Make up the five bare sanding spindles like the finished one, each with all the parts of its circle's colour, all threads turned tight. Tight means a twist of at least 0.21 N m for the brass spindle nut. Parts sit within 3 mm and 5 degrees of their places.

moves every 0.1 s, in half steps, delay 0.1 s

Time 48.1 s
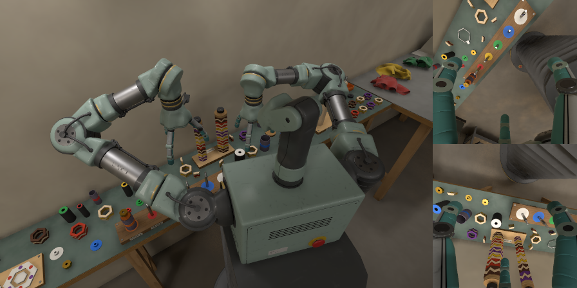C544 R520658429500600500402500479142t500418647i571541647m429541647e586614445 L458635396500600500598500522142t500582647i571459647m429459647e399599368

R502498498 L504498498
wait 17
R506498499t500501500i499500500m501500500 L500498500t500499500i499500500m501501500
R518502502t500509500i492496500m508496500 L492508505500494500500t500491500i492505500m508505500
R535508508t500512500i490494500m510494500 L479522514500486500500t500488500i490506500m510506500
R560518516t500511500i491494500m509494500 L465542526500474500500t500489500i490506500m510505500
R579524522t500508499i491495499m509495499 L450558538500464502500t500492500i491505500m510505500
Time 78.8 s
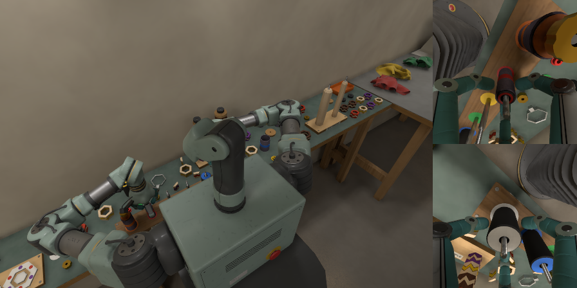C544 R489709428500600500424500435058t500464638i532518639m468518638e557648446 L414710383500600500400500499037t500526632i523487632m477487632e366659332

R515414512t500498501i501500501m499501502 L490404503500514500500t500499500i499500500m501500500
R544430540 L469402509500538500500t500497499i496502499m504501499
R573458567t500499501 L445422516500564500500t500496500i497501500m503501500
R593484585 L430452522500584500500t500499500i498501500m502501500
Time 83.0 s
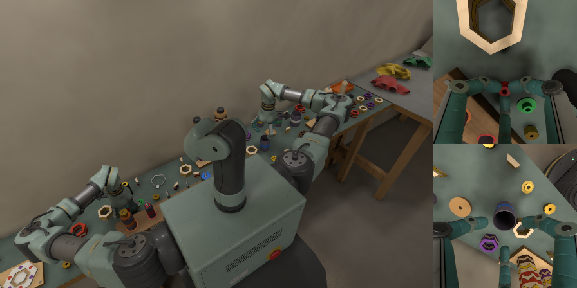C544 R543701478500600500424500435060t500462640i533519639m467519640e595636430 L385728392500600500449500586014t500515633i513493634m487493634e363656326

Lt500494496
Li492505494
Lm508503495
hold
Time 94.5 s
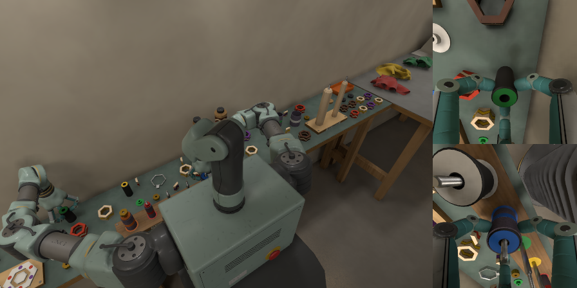C544 R470711417500600500451500413045t500469634i526515633m474515633e534651446 L325716385500600500413500549033t500524632i521488632m479488631e360646324

Rt500497500i503502501m498502501
Rt500496502i503502503m497502503
Rt500496503i504502505m496503505
Rt500498502m497502503
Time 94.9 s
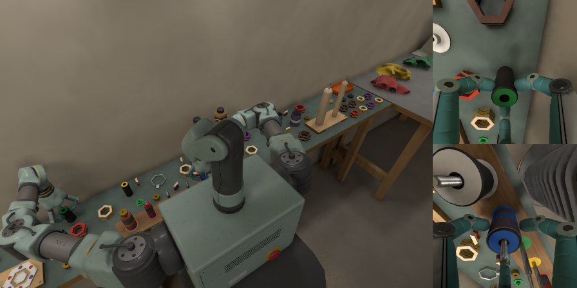C544 R470711417500600500451500413053t500465635i530517635m471517635e534651446 L325716385500600500413500549033t500524632i521488632m479488631e360646324

R504498500t500500501i501501502
hold
R504496500 L504494498
R502480500 L504478498
R502460500 L504458498
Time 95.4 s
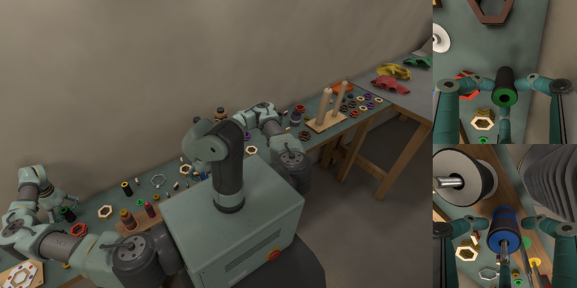C544 R471711417500600500451500413057t500464637i532518638m469518637e534651446 L325716385500600500413500549033t500524632i521488632m479488631e360646324

R502430500 L504430500
R508410501t500501498i498499497m502499498 L506406499
R528404517t500504498i497498499m503498499 L520384498500502500500
R556416538t500501499i500499500m500499500 L538374498500506500500
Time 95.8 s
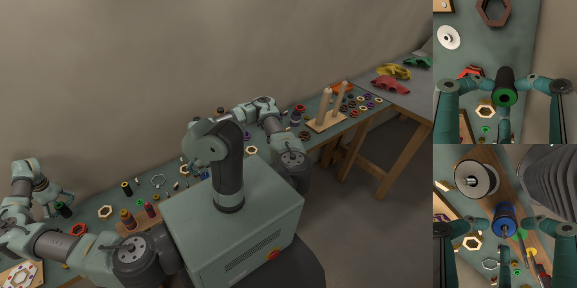C544 R471700418500600500451500413054t500465636i530518636m470518636e534645447 L325704385500600500413500549033t500524632i521488632m479488631e359641323

R585446559i500500499m500500499 L568382497500510500500
R604476573 L594398496500514500500
R613500580m500500499 L618426495500518500500
R616510584 L630450496500522500500t500495498i492506495m507505496
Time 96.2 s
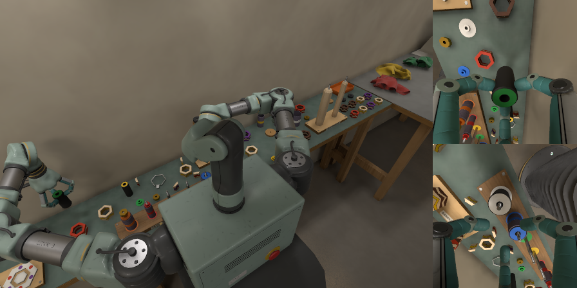C544 R484691428500600500451500413053t500465636i530517636m470517635e549637448 L336686385500600501416499554033t500524632i521488632m479488631e358631317

R614516586 L638472495500524498500
R610518589 L640484495500524498500
R603518596 L642490493500524498500
R595516602 L644494493500524498500e502514520
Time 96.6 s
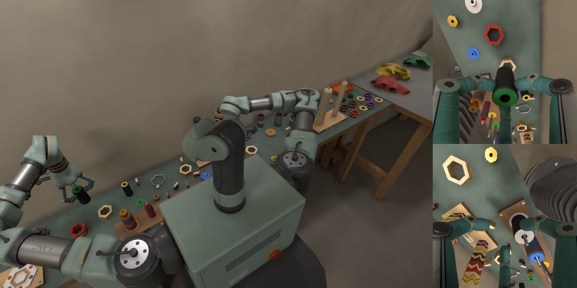C544 R503694443500600500451500413053t500465636i530517635m470517635e571636443 L359681384500600501424499565033t500525632i521488632m479489631e357629313

R586516610500498500500 L644494495500524498500
R577516617 L642494495500524498500
R563516624 L640494495500524498500
R552514629 L640494493500522498500
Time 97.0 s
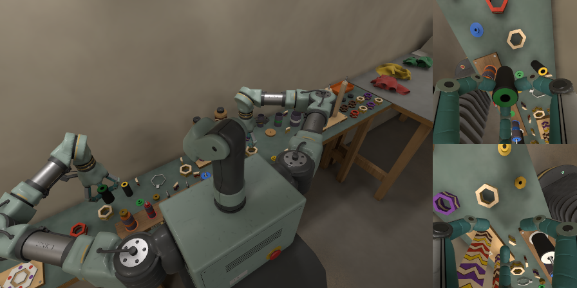C544 R518697462500600499451499413053t500465636i530517635m470517635e583635438 L383680383500600501434499575033t500525632i521488632m479489631e358631317

R540512632 L632494494500522500500
R532510633 L620494493500520500500
R526508628 L598494494500516498500
R520506616 L576494494500512498500
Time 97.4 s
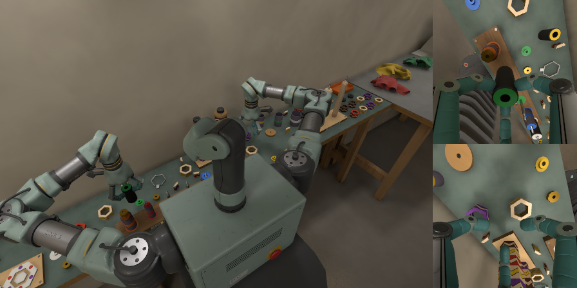C544 R525700485500600499452499413053t500465636i530517635m470517635e580635439 L405680383499600501444499583033t500525632i521488632m479489631e360631328

R514504593 L546496495
R509502569504498500500
R504498540
hold
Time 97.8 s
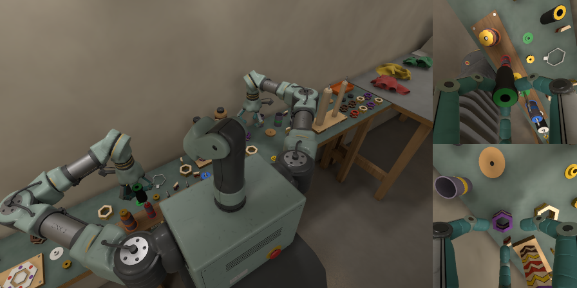C544 R528701501500600499452499412053t500465636i530517635m470517635e570636443 L413679383500600501447499585033t500525632i521488632m479489631e363632334

hold
Li493505496
hold
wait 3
R496496496 L498498496
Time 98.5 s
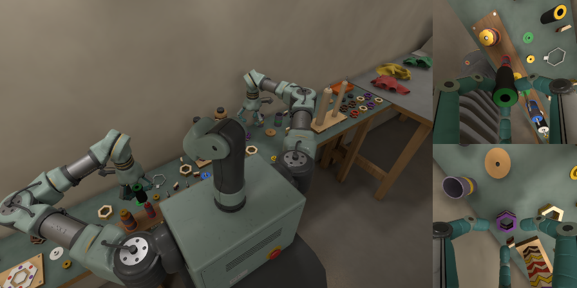C544 R528701502500600500452500412053t500465636i530517635m470517635e569636444 L413679382500600501447500585033t500525632i521488632m479489631e363632334

R495496494 L496498496
hold
L498498496
hold
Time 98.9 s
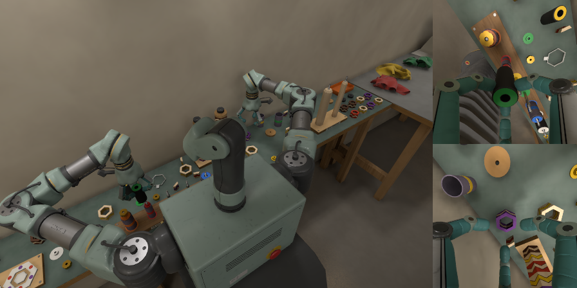C544 R527701502500600500452500412053t500465636i530517635m470517635e568636444 L412679382500600501447500585033t500525632i521488632m479489631e362632334

hold
B500498500
B500490500
B500476500
B500462500
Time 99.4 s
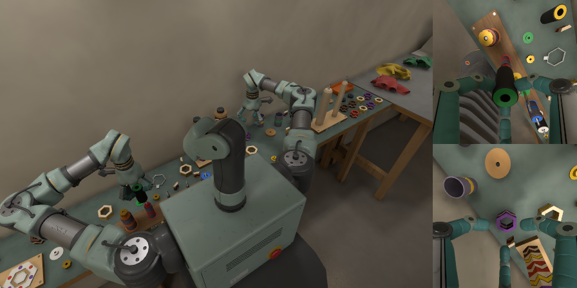C544 R528701503501600501452501412053t500465636i530517635m470517635e570636445 L413680383501600501447500585033t500525632i521488632m479489631e364632334

B500452500
L515494506498502502500 B499445500
B499442500
B500444500
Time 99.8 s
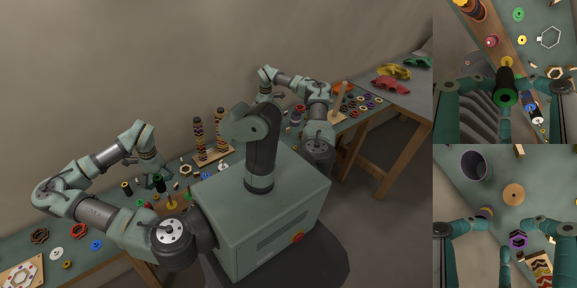C544 R547702514500600500452500412053t500465636i530517635m470517635e586636454 L433679394500600500448500585033t500525632i521488632m479489631e380632345

R495494494500500500500 B500450500
R493494495 B500460499
B500472499
B500486500
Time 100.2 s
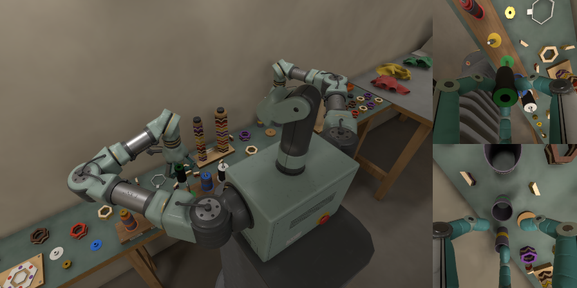C544 R565702524500600500452500412053t500465636i530517635m470517635e604636465 L450679405500600500448500586033t500525632i521488632m479489631e398632355

hold
hold
hold
hold
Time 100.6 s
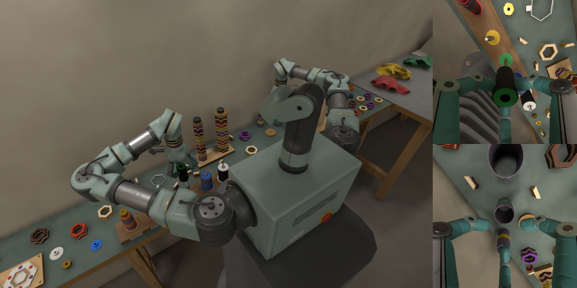C544 R565701525500600500452500412053t500465636i530517635m470517635e607636467 L450680405500600500448500585033t500525632i521488632m479489631e400632356

hold
hold
hold
Lt500494497i494506496
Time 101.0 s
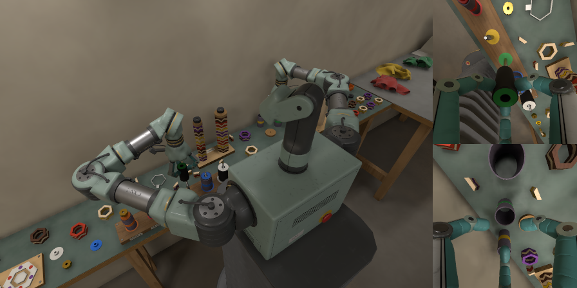C544 R566702525500600500452500412053t500465636i530517635m470517635e607636467 L451679406500600500448500585033t500525632i521488632m479489631e401632357

hold
hold
hold
hold
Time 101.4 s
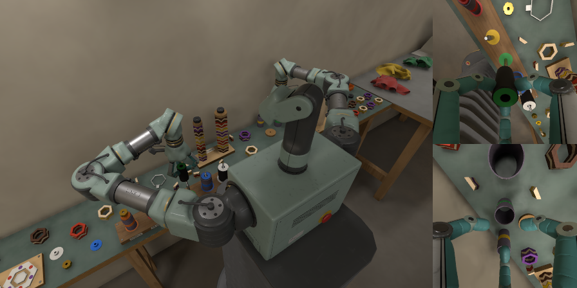C544 R566701525500600500452500412053t500465636i530517635m470517635e607636467 L451679405500600500448500585033t500525632i521489632m479489631e401632357

R512508497 L504510502
R520524496500502500500 L508524503
R520548496 L508538503
R512566497 L506544501
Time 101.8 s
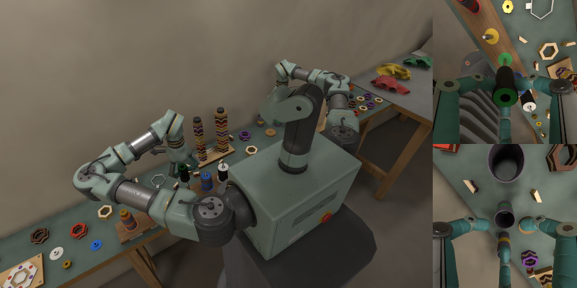C544 R567704525500600500452500412053t500465636i530517635m470517635e607637467 L452682406500600500448500586033t500525632i521489632m479489631e401633358

R506570497 L502548498
R502558498t500503498i496498497m504498497 L500550496
R500534496t500505497 L498556496
Ri496498498m504498498 L500564496
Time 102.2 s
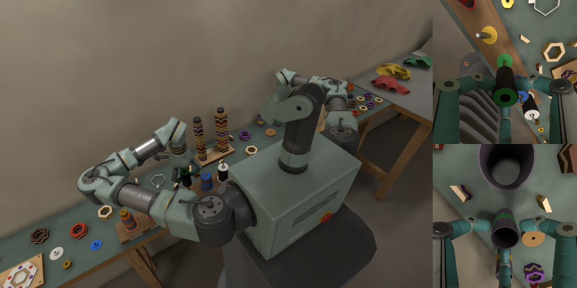C544 R569715525500600500451500413049t500467634i528516634m472516634e607642466 L452691406500600500448500586033t500525632i522489632m479489631e401638358

Ri497498500m503498500 L500576496
Rt500501500i496497500m504497500 L500584496
Rt500501500i496497500m505497500 L500578496
Rt500497501i495497500m505497500 L500562496
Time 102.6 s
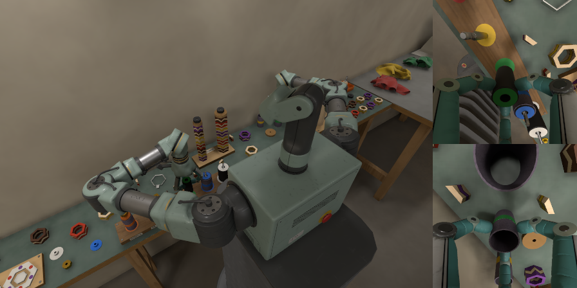C544 R569716525500600500451500413041t500470633i524514633m476514633e607644466 L452704406500600500448500586033t500525632i522489632m479489631e402646357

Rt500499500i497499498m502499498 L500536498
Rt500503498i494498496m505497496 Li493505497
Rt500507497i492496495m508496495
hold
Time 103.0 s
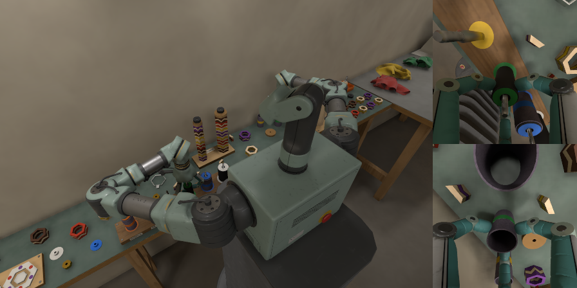C544 R569716525500600500451500413038t500469633i522512632m478512632e607644466 L452710406500600500448500586033t500525632i522489632m479489631e403651356

Rm508496496
Ri494496497
Rm507495496
hold
R500496498
Li492505496
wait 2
R502478496 Lt500497498i496503498m503503498
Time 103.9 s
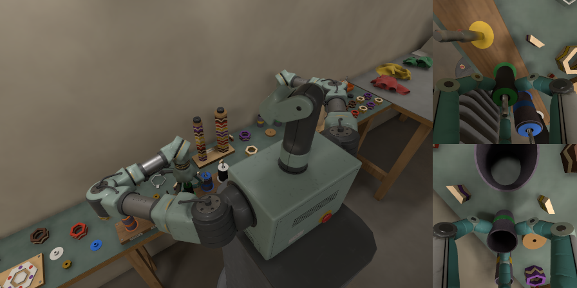C544 R569716525500600500451500413037t500470632i521512631m478512632e607644466 L452710406500600500448500585033t500525632i522488632m479489631e403651356

R502458496 Lt500501500i500501500m501500500
R500428496 Lt500501500i501499500m499499500
R497408494 L500496496t500502500i502499500m498498500
R488388483 L500482496t500503500i503498500m497498500
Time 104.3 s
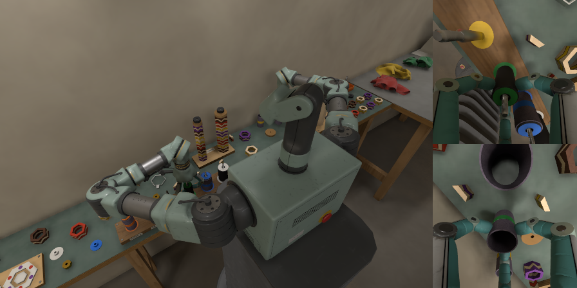C544 R569711525500600500451500413037t500470632i521512631m478512632e608641466 L452710406500600500448500586036t500527633i523488633m478488632e403651356

R478382466 L500464496t500503500
R460390442 L500436498m498499500
R445406421 L495416494500502500500t500494500i496502500m503502501
R434430406 L473408477500514500500t500491500i495502500
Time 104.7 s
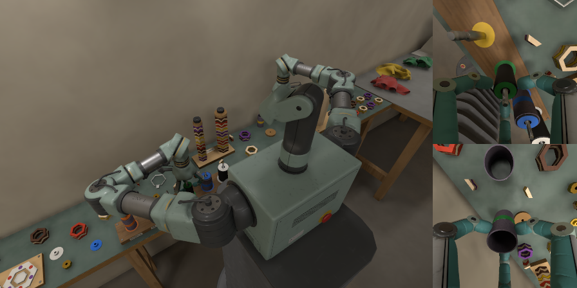C544 R565693521500600500451500413037t500470632i521512631m478512632e611632466 L452706406500600500448500586042t500530633i526486633m476486632e402648356

R425450395 L449412455500528500500t500494500m504502500
R422466390t500506497i495496497m506494496 L425422436500538500500t500497500i495502500m505502500
R417476386 L414430427500544500500t500502499i499501499m502501499
R417482386 L407436421500548500500t500499499i496502498m504502498
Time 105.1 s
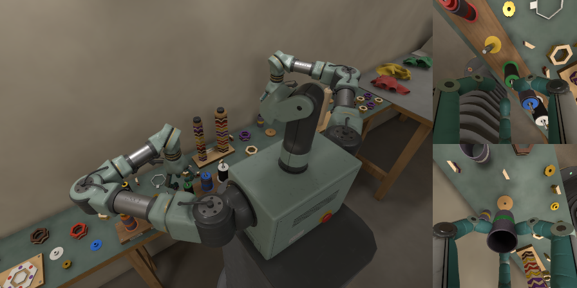C544 R554683505500600501451501413037t500470632i521512631m478512632e612628465 L445691401500600500459500591030t500522633i520488633m480489633e398637348

R417484386 L405442422500550500500t500501500i499500500m501500500
R420486388 L401450422500548500500t500498499i496502498m504502498
R418486390 L397462422500544500500t500498501i500500501m500500501
R416488392 L391478425498540500500t500498500i498501500m502501500
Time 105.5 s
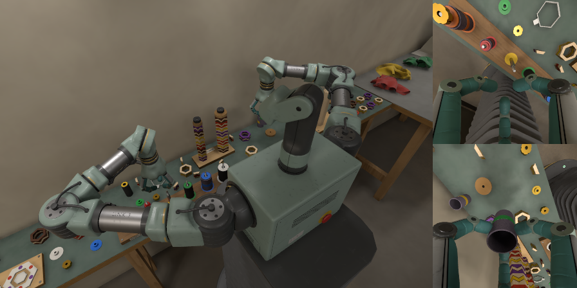C544 R539681486500600501451501413037t500470632i521512631m478511632e607628467 L429681388500600501486499599026t500522632i518490632m483490632e395629326

R414488394 L390494427498534500500t500499501i501500502m499499502
R410490395 L386510432498528500500
R409492399i495495498m506495497 L387526438500522500500
R405494401 L387542444500516502500m499500500
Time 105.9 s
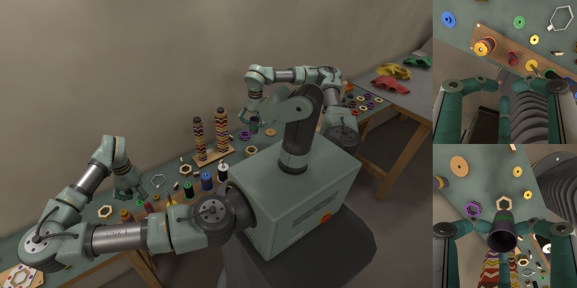C544 R525679468500600500451500413037t500470632i521512631m478511632e594628470 L410679375501600500507500600024t500520632i517490633m483490633e396627307

R403496404 L392554449500510502500
R401496406 L395562455500506502500
R400498408 L397566457
R398498410 L397568457
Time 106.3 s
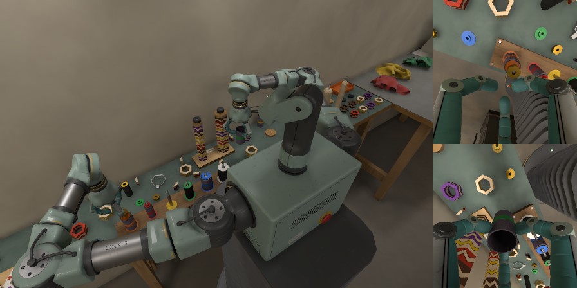C544 R508678451500600500451500413037t500470632i522511632m478512632e574630472 L391688367501600500514500599025t500520633i518490633m482490633e399630296

R398500412 L399568458500502502500
R396500412 L403564460
R396500412 L414556465
R396500412 L431544471
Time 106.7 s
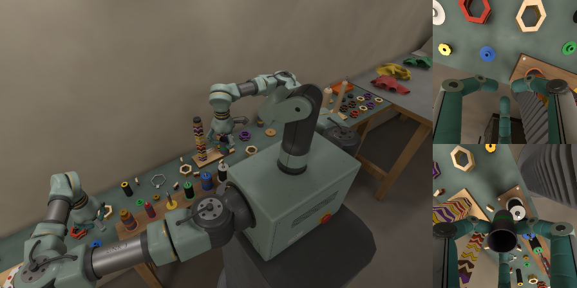C544 R490679436500600500451500413037t500470632i522511632m478512632e552630468 L373700360501600500516500599025t500520633i518490633m482490633e399633294

R398500412 L449532477
R398500412 L470518487
R398498414
R405498418
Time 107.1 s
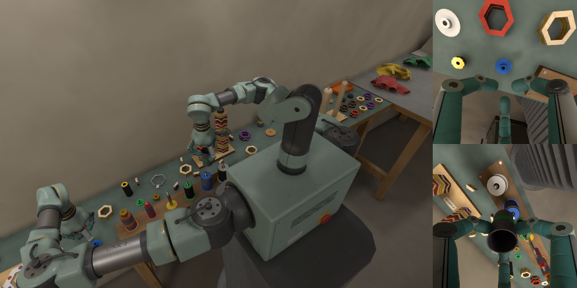C544 R471679421500600500451500413037t500470632i522511632m478512632e530630458 L362707355501600500516500599025t500520633i518490633m482490633e399635296

R414498425
R431500439 L504496500
R447500453
R471498473
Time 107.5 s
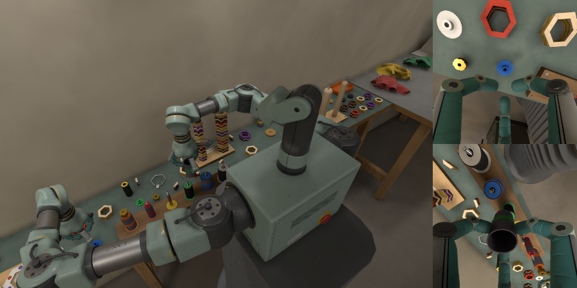C544 R456679408501600500451500413037t500470632i522511632m478512632e515629446 L362707355500600500516500599025t500520633i518490633m482490633e399635296

hold
R500496496t500507496i496496497
hold
hold
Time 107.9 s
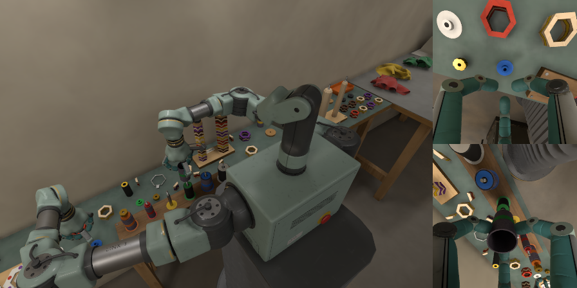C544 R451679405500600500451500413037t500470632i522511632m478512632e511629442 L362707355500600500516500599025t500520633i518490633m482490633e399635296

hold
hold
R504498500
R506498501 L506496501
R508498503
